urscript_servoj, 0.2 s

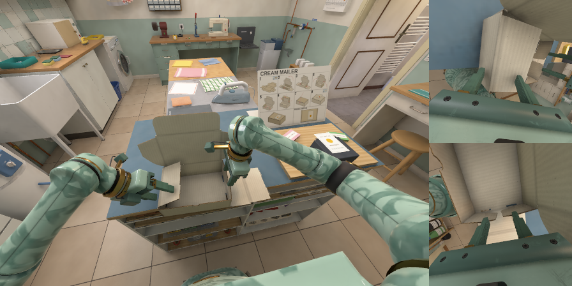R joints 52 33 -53 120 110 -133 30, 398 -120 82, 4 14 -99, 100 -4 4, 49. L joints 28 36 -30 128 100 -108 88, 374 107 91, 9 -56 -83, -9 -83 55, 67. Torso joints 347. Base. Head -12 46. Camera 140 -15 525, 69 -14 -71, -20 -98 0
servoj([0.9042, 0.5719, -0.9291, 2.0908, 1.9263, -2.3240, 0.5200]) # right
rq_move(140) # right
servoj([0.4948, 0.6338, -0.5313, 2.2426, 1.7426, -1.8842, 1.5295]) # left
rq_move(101) # left
set_torso([0.347])
set_base([0.000, 0.000, 0.0000])
set_head([-0.2010, 0.7978])

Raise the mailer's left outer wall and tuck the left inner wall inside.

servoj([0.8808, 0.5643, -0.9280, 2.0726, 1.9044, -2.3199, 0.4980]) # right
rq_move(137) # right
servoj([0.6143, 0.5630, -0.7075, 2.2569, 1.5167, -2.0529, 1.7004]) # left
rq_move(112) # left
set_torso([0.345])
set_base([0.000, 0.000, 0.0001])
